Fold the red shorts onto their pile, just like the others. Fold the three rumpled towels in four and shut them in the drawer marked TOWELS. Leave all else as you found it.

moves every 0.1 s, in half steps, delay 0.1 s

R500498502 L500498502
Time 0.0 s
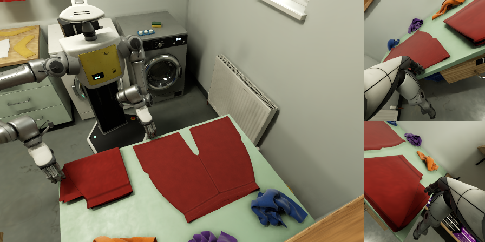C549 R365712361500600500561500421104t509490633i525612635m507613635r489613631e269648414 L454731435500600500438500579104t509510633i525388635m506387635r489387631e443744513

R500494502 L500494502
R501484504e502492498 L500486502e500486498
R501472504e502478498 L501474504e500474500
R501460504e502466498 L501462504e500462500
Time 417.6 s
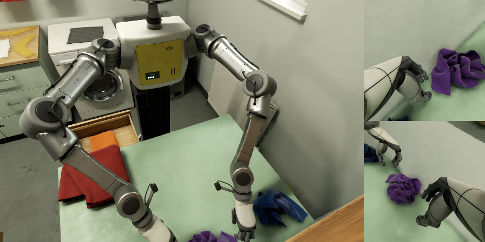C549 R494699289515599499571489431049t513518634i525584635m506584635r488584631e404609349 L561713300502599489480511597030t515472634i525428635m507424635r489425631e577615403

R486482531509494496500 L482536489502484500500t500502500i500497500e460558485
R484484532511494494500 L482534491502486500500t500501500e458552486
R484484532511494494500 L484536493502488500500
R484482532513496491500 L489538494502490500500
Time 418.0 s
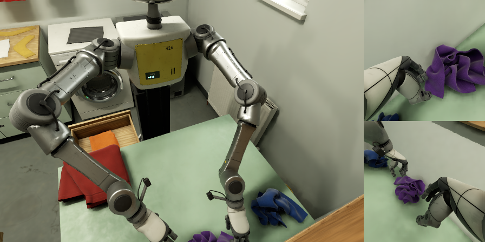C549 R491696295519598507574491433049t513518634i525584635m506584635r488584631e401603350 L557720298502600492470508595031t515473634i525426635m507425635r489425631e570624401

R486482533514498489500 L491540496500492500500
R486482531514498489500 L493538497500494500500
R488484531512498489500 L494536499500496500500
R490486524509498492500 L496530499
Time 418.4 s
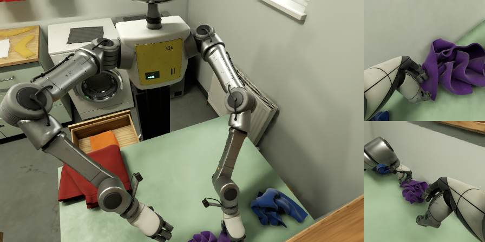C549 R488692301526595516575491434049t513518634i525584635m506584635r488584631e396599352 L555729296502600494465507593032t515473634i525425635m507425635r489425631e563633399

R492492520507498495500 L496522503500498500500
R498494511 L497516507500498500500m500499501
R501498506502500500500 Lr500499500
R502500502
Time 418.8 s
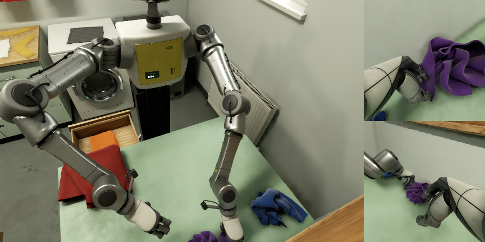C549 R487690304529594520575491434049t513518634i525584635m506584635r488584631e393598353 L554731295503600493463508593031t515473634i525426635m506426634r489426631e559638399

Lm500498502
Lr500498501
Lm501497503
Li501498501m501496503
hold
R504500499
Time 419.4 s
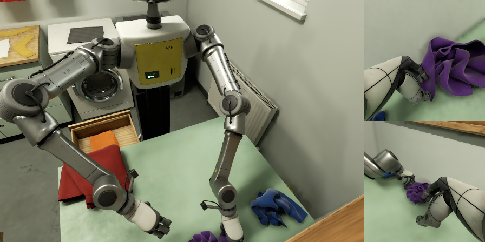C549 R487691304529594520575491434049t513518634i525584635m506584635r488584631e393597353 L555731295504600492463508593031t515473634i525426635m506427634r489426631e559639399

Lm501495503r500498500
R502500502 Lt500501501
Li500497501m500495504r500497500
Lt500497500i500503500m500501502r500503500
